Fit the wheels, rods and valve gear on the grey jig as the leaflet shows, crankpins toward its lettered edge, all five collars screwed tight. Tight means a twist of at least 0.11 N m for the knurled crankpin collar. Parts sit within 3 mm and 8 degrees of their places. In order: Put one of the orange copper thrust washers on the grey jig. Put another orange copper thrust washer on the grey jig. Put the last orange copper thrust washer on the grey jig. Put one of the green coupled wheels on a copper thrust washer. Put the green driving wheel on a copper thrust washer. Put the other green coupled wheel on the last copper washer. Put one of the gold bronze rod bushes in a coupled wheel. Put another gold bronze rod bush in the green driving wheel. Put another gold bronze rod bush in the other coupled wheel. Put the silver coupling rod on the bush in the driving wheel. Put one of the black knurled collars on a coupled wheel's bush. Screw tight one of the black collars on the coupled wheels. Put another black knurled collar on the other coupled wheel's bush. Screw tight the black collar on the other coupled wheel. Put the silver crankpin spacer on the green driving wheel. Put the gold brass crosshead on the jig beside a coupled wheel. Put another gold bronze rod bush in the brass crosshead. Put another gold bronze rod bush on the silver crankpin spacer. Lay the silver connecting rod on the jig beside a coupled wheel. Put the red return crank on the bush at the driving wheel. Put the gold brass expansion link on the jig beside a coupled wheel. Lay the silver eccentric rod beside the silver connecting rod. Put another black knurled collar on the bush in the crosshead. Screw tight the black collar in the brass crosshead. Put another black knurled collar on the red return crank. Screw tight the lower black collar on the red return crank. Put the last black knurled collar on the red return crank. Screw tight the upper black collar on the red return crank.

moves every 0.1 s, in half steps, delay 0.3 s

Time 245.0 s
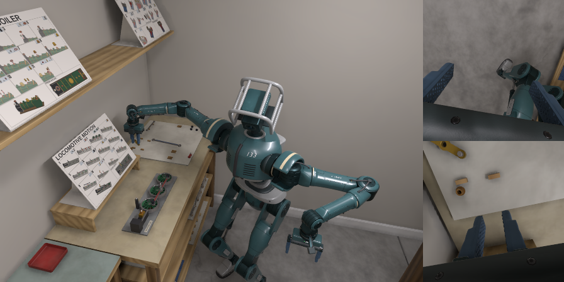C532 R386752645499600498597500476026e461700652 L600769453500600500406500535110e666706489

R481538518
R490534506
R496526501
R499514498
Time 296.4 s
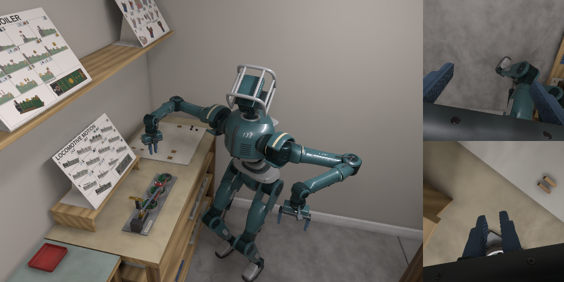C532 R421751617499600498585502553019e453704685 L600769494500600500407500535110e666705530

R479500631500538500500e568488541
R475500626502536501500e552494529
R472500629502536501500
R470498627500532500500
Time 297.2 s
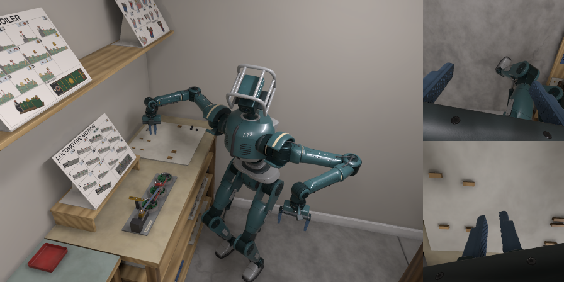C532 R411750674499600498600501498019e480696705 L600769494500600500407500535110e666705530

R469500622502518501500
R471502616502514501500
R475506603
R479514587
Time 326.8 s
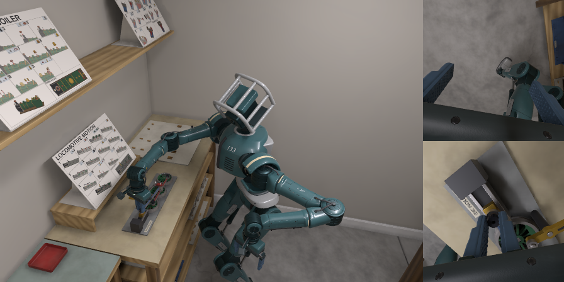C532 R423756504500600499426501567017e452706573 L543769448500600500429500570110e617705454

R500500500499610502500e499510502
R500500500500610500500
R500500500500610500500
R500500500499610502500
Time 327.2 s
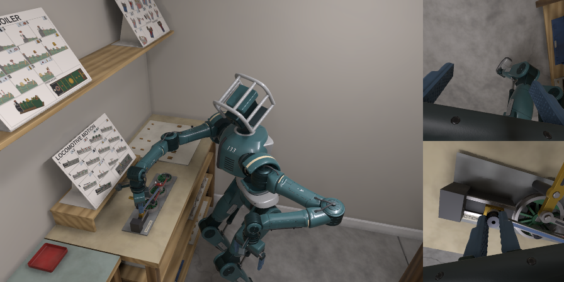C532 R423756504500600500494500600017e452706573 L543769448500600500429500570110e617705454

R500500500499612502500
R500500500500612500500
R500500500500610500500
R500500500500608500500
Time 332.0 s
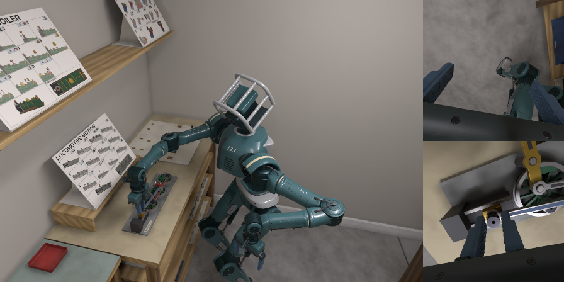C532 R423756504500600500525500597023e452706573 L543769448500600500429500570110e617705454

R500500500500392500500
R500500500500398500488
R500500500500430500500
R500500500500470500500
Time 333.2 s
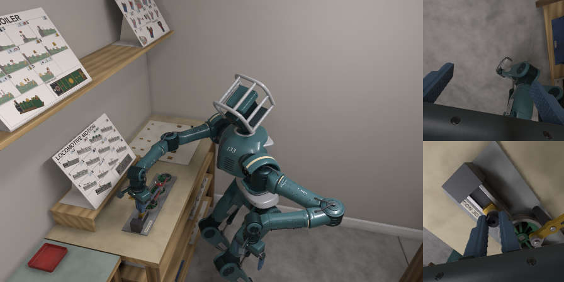C532 R423756504500600499433500574017e452706574 L543769448500600500429500570110e617705454

R500500500500610500500
R500500500502610501500
R500500500502610501500
R500500500500610500500e501508498
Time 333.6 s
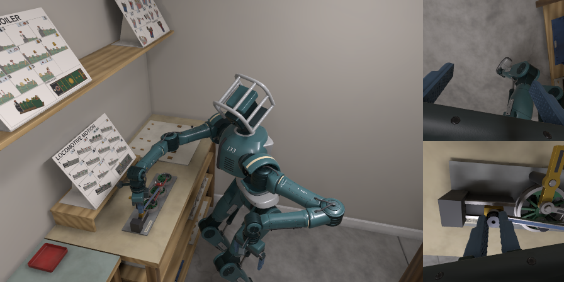C532 R423756504500600499504501600017e452706573 L543769448500600500429500570110e617705454

R500500500499610502500
R500500500499612502500
R500500500500610500500
R500500500500608500500
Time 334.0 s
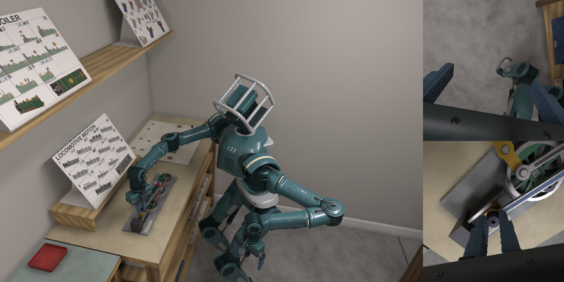C532 R423756504500600500574500567017e452707573 L543769448500600500429500570110e617705454

R500500500500610500500
R500500500499610502500
R500500500500610500500
R500500500500610500500
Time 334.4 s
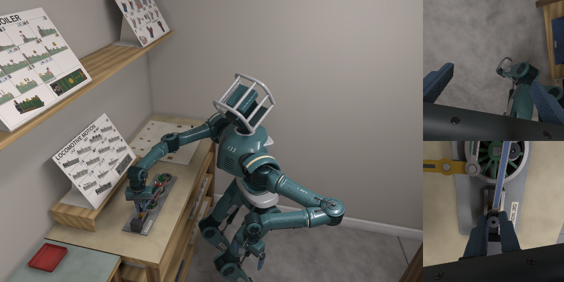C532 R423756504500600500599500484017e452708573 L543769448500600500429500570110e617705454

R500500500502612501500
R500500500502612501500
R500500500500610500500
R500500500500610500500e501510496
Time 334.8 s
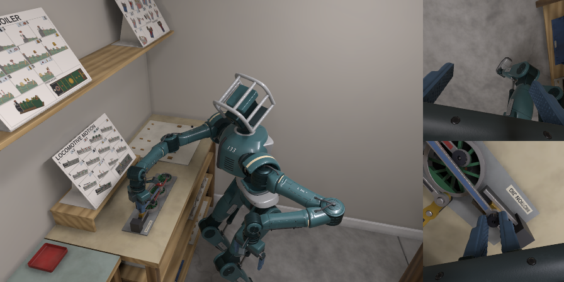C532 R423756504500600499566499425017e452708573 L543769448500600500429500570110e617705454

R500500500500610500500
R500500500502610501500
R500500500502610501500
R500500500500610500500
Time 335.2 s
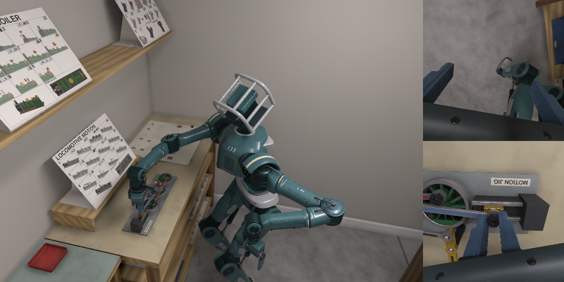C532 R423756504500600499493499400017e452709573 L543769448500600500429500570110e617705454

R500500500499610502500
R500500500500610500500
R500500500500602500515
R500500500500562500506
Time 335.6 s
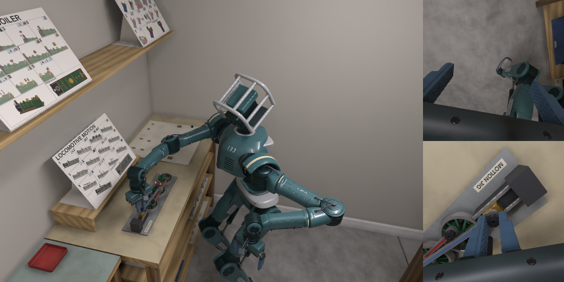C532 R423756504500600499424500435017e452710573 L543769448500600500429500570110e617705454

R500500500500512500500
R500500500500456500500
R500500500500414500500
R500498500500396500500
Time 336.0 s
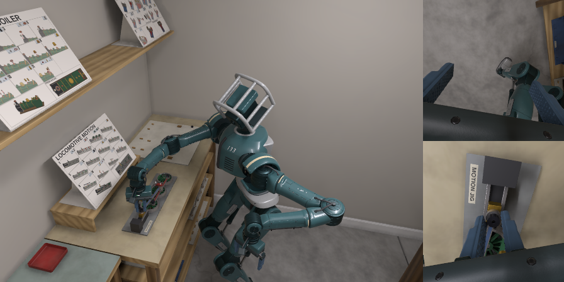C532 R423756504500600499401500485023e453711573 L543769448500600500429500570110e617705454

R500500500500390500500
R500500500500392500500
R500500500501390498500
R499500502500390500500
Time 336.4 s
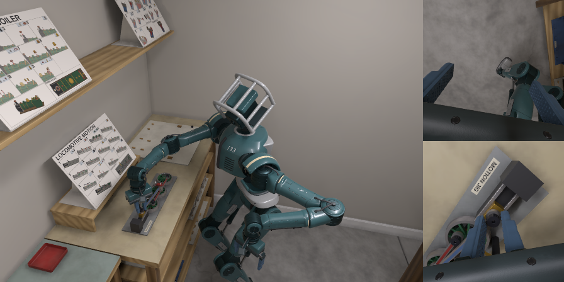C532 R423756504500600499432499426023e452710573 L543769448500600500429500570110e617705454

R500500500500392500500
R500500500500392500500
R500500500500392500500
R500500500500392500500
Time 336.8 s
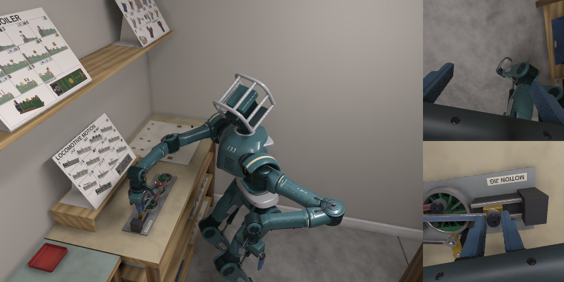C532 R423756504500600500505500400023e452709573 L543769448500600500429500570110e617705454

R500500500500390500500e501506498
R500500500501392498500
R500500500501392498500
R500500500498390499500
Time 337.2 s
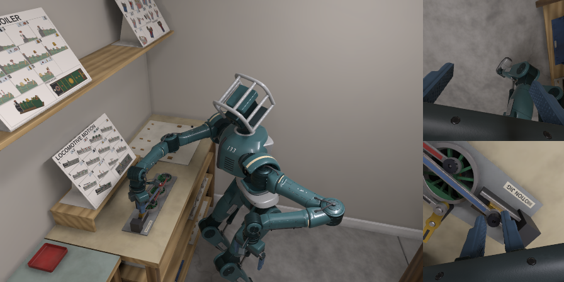C532 R423756504500600500574500433023e452708573 L543769448500600500429500570110e617705454

R500500500498392499500
R498500499500390500500
R500500500500390500500
R500500500500392500500
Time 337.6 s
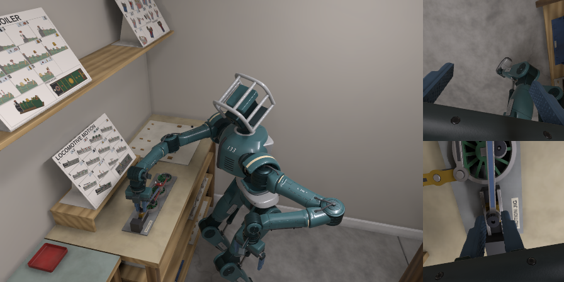C532 R423756504500600499600500504023e452708573 L543769448500600500429500570110e617705454

R499500502501392498500
R500500500501392498500
R500500500500390500500
R500500500500390500500
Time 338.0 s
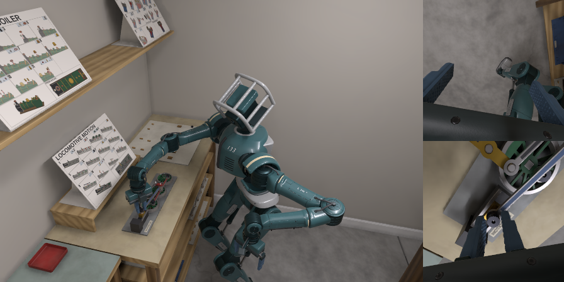C532 R423756504500600500568500573023e452707573 L543769448500600500429500570110e617705454

R500500500500390500500
R501500498501392498500
R500500500501394498500
R500500500500392500500
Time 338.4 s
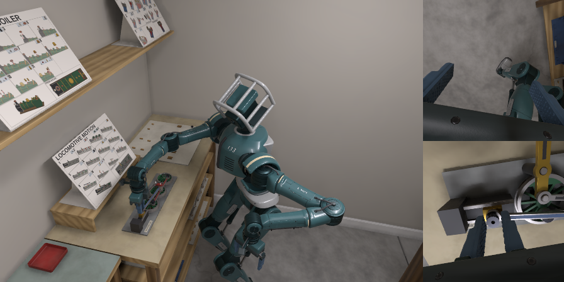C532 R423756504500600500505500600023e452706573 L543769448500600500429500570110e617705454

R499500502498396499488
R500498500500430500500
R500500500500470500500
R500500500500492500500
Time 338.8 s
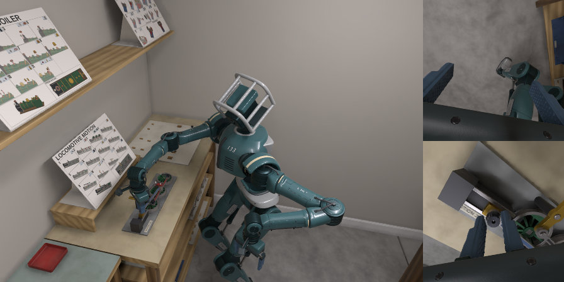C532 R423756504500600499428500569019e452706574 L543769448500600500429500570110e617705454

hold
hold
R500500500500544500500
R500500500500588500500
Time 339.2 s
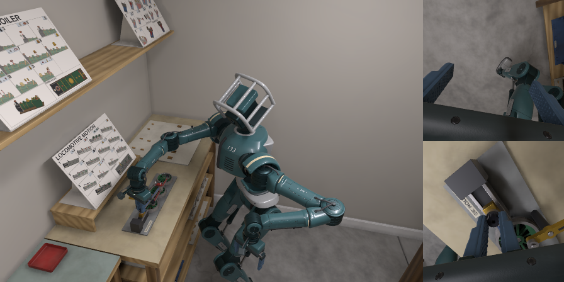C532 R423756504500600499419500558017e452706574 L543769448500600500429500570110e617705454

R500500500500610500500
R500500500500610500500
R500500500500612500500e501508498
R500500500500610500500
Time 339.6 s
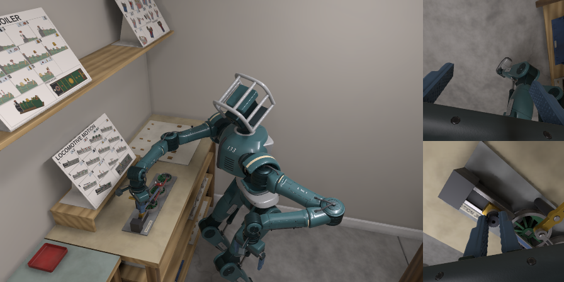C532 R423756504500600499456501590017e452706574 L543769448500600500429500570110e617705454

R500500500500610500500
R500500500500610500500
R500500500502612501500
R500498500502610501500
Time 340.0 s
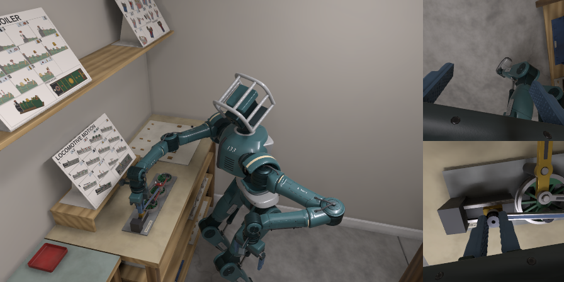C532 R423756504500600499533500594017e452707573 L543769448500600500429500570110e617704454

R500498500499608502500
R500500500499610502500
R500500500500610500500
R500500500500612500500
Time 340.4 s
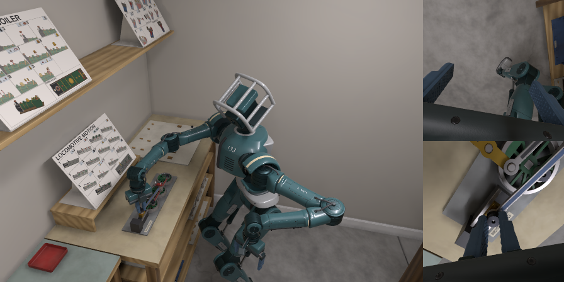C532 R423756504500600500586500551017e452707573 L543769448500600500429500570110e617704454

R500498500502610501500
R500498500502610501500
R500498500499610502500e499508498
R500500500499610502500
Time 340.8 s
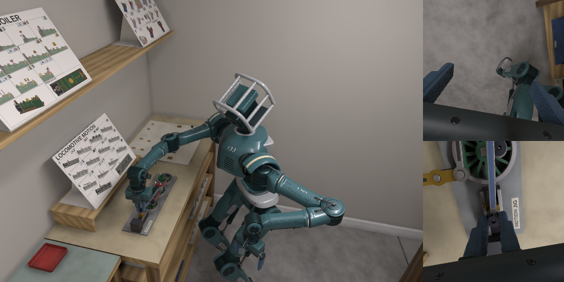C532 R423756504500600499597500474017e452707573 L543769448500600500429500570110e617704454

R500500500500608500500
R500498500500608500500
R500498500502610501500
R500498500500610500500
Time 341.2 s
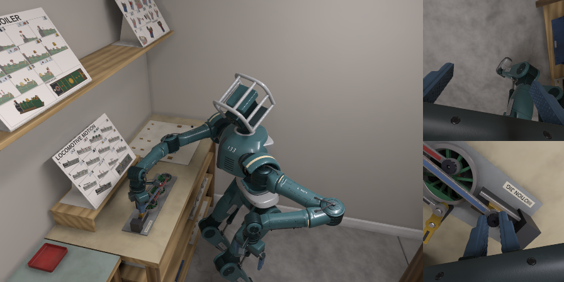C532 R423756504500600499541499409017e452709573 L543769448500600500429500570110e617705454

R500500500500612500500
R500500500499612502500
R500500500502610501500
R500498500502610501500
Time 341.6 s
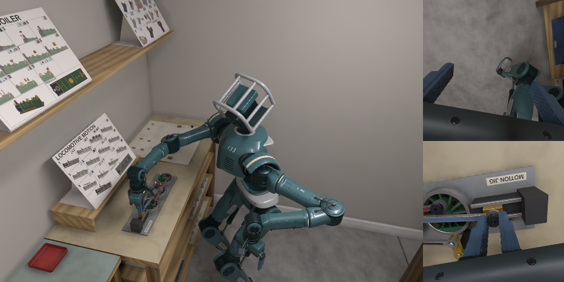C532 R423756504500600499464499407017e452709573 L543769448500600500429500570110e617705454

R500498500500610500500
R500498500499602502515
R500498500500564500506
R500500500500512500500
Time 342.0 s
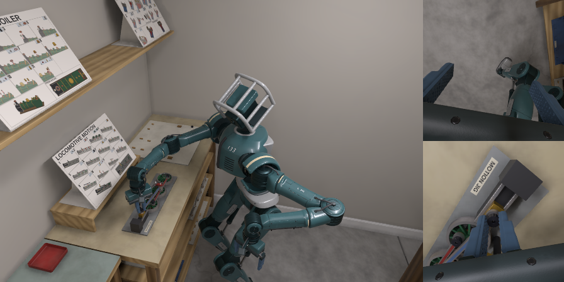C532 R423756504500600500408500460017e453710573 L543769448500600500429500570110e617705454

R500500500500456500500e501506498
R500500500500416500500
R502500501501394498500
R500500500500392500500
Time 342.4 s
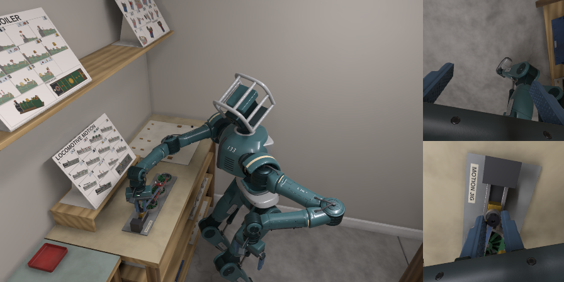C532 R423756504500600500403500474023e453711573 L543769448500600500429500570110e617705454

R500500500500392500500
R500500500500390500500
R500500500501390498500
R500500500501390498500
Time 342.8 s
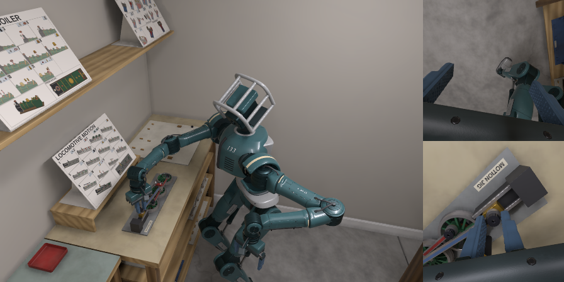C532 R423756504500600500448500415023e452710573 L543769448500600500429500570110e617705454

R500500500498392499500
R500500500498390499500
R499500502500392500500
R500500500500392500500
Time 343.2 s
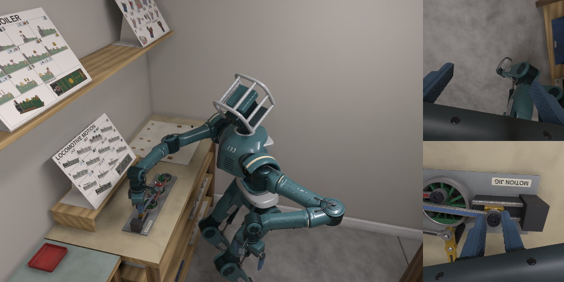C532 R423756504500600500514500401023e452709573 L543769448500600500429500570110e617705454

R500500500500390500500
R498500499500390500500
R498500499501392498500
R500500500501392498500
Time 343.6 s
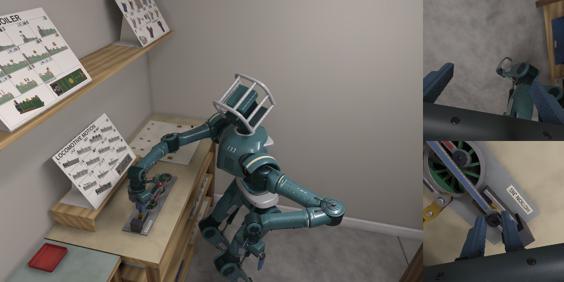C532 R423756504500600500586500448023e452708573 L543769448500600500429500570110e617705454

R502500501500392500500
R500500500498390499500
R500500500500392500500
R500500500500390500500
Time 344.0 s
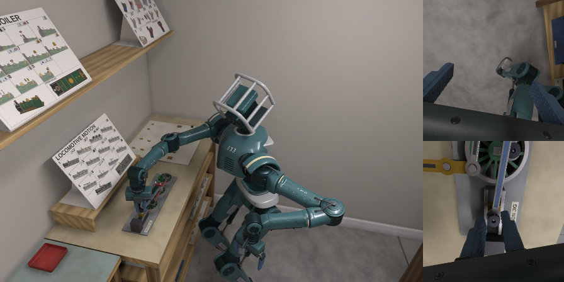C532 R423756504500600500597500524023e452707573 L543769448500600500429500570110e617705454

R500498500501390498500
R498498499501392498500
R500500500500390500500
R500502500500390500500
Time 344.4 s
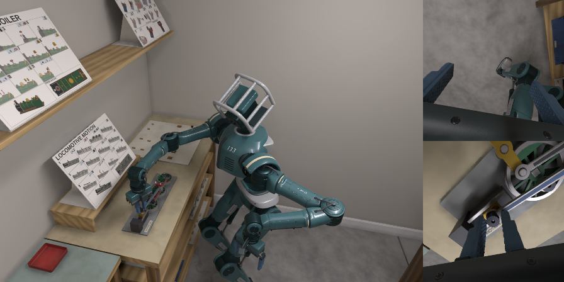C532 R423756504500600500560501580023e452706573 L543769448500600500429500570110e617705454

R499500502500390500500
R500500500501392498500
R500500500501392498500
R502500499500400500484
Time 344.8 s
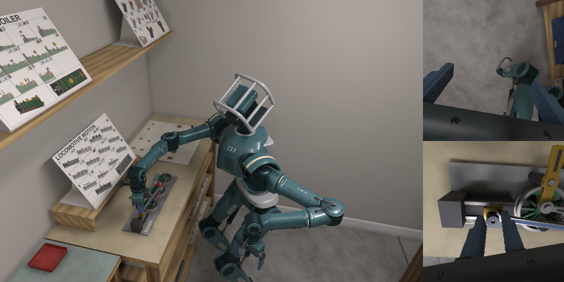C532 R423756504500600500486500599023e452706573 L543769448500600500429500570110e617705454

R500500500500432500500
R499500502500468500500
hold
R500500500500498500500
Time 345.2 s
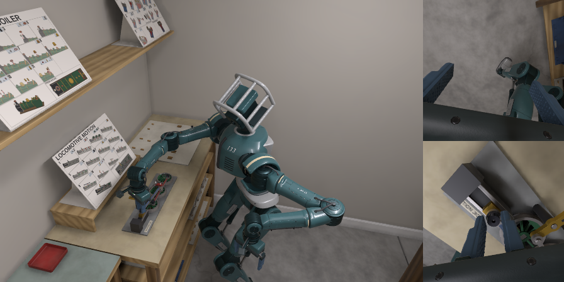C532 R423756504500600500421500562018e452705573 L543769448500600500429500570110e617705454

hold
hold
hold
hold
R500500500500544500500e501506498
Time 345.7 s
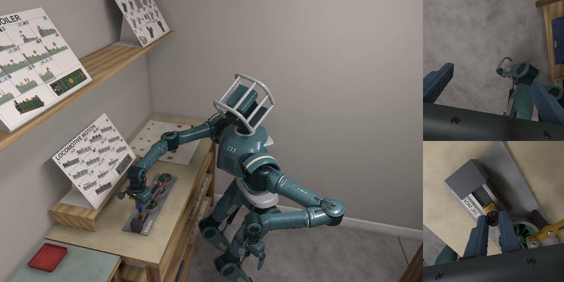C532 R423756504500600500419500558017e452705573 L543769448500600500429500570110e617705454

R500500500500590500500
R500500500500610500500
R500500500500610500500
R498500499500612500500
R498500499502610501500
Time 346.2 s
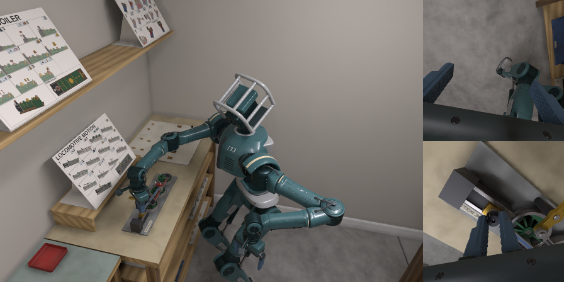C532 R423756504500600500448500585017e452706573 L543769448500600500429500570110e617705454

R500500500501612502500
R499500502499610502500
R499500502499612502500
R499500502500610500500
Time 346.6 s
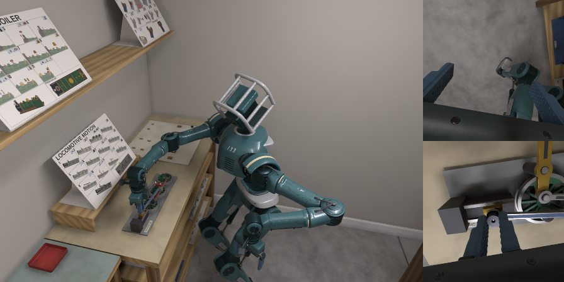C532 R423756504500600500534500594017e452706573 L543769448500600500429500570110e617705454

R500500500502612501500e503508495
R500500500500610500500
R500500500500610500500
R500500500500612500500
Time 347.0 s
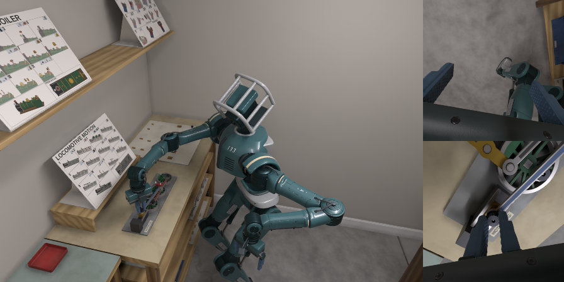C532 R423756504500600500591500541017e452707573 L543769448500600500429500570110e617705454

R500500500502612501500
R500500500502610501500
R500500500502612501500
R500500500499610502500
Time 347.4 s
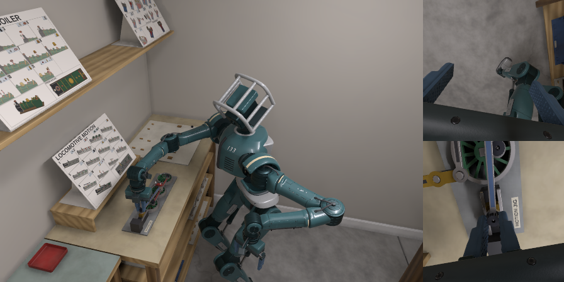C532 R423756504500600499593499463017e452708573 L543769448500600500429500570110e617705454

R500500500499610502500
R500500500500612500500
R500500500500612500500
R500500500500608500500
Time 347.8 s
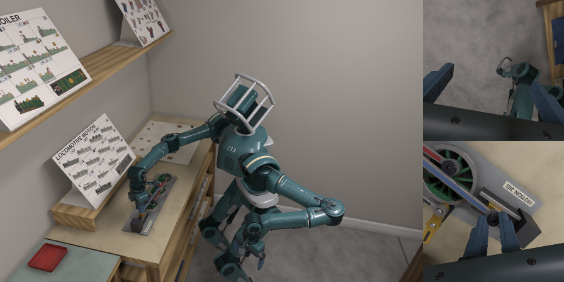C532 R423756504500600499539499408017e452708573 L543769448500600500429500570110e617705454

R500500500500588500500
R500500500500568500500e502510494
R500500500500558500500
R500500500500556500500
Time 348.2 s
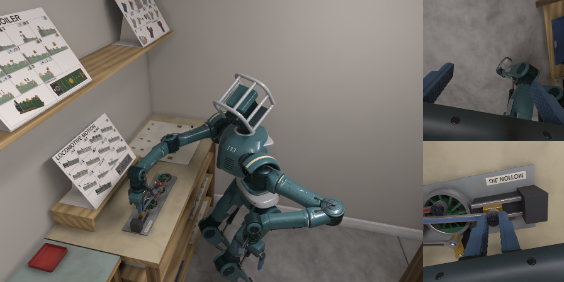C532 R423756504500600499467499406017e452709573 L543769448500600500429500570110e617705454

R501500498500556500500
R501500498500556500500
R501498498500556500500
R500498500500552500500
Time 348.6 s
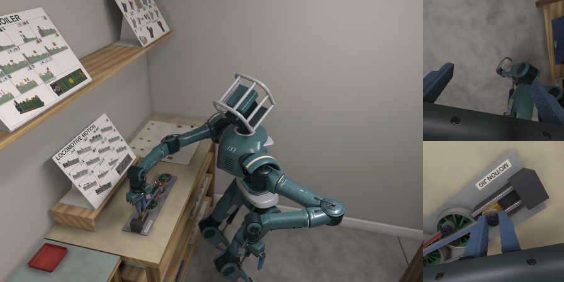C532 R423756504500600499432500427017e452710573 L543769448500600500429500570110e617705454

R500500500500536500500
hold
hold
hold
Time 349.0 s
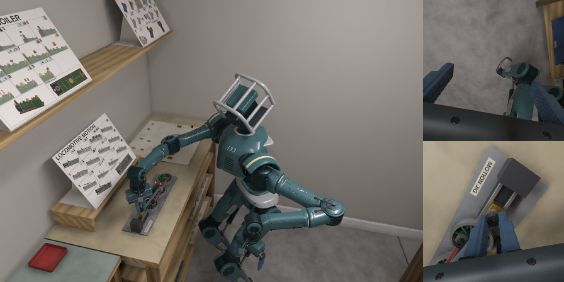C532 R423756504500600499412500453017e453711573 L543769448500600500429500570110e617705454

R500500500500500500515
R500500500500500500508
hold
hold
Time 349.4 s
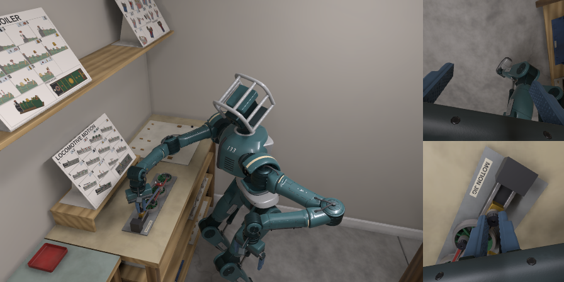C532 R423756504500600499411500455017e453711573 L543769448500600500429500570110e617705454

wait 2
R500488500
R501476504
R510464534500496500500
R519464569500492500505
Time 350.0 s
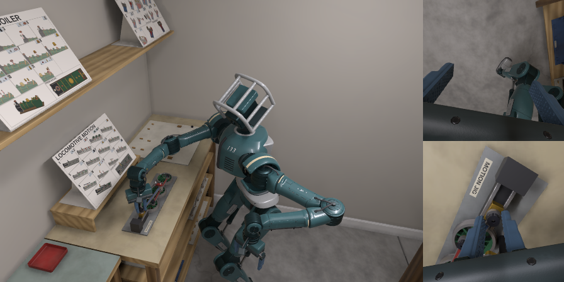C532 R423756504500600499411500455024e453711573 L543769448500600500429500570110e617705454

R524476604500488500500e454504618
R531490622501484498500e459488638
R535498632502482499500e472490644
R537500632502478499500e487486641
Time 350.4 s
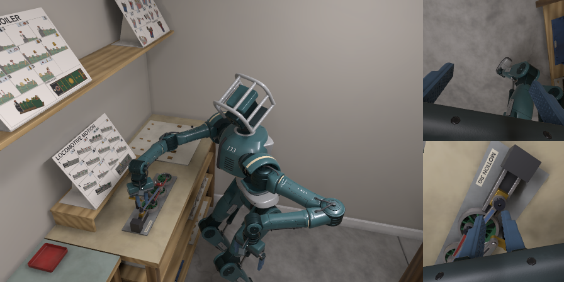C532 R425749511500600499412499452027e448710581 L543769448500600500429500570110e617705454

R537502632501476496500e500488639
R537500632501474496500e512494632
R538500630501472498500e525500631
R536502630502470499500
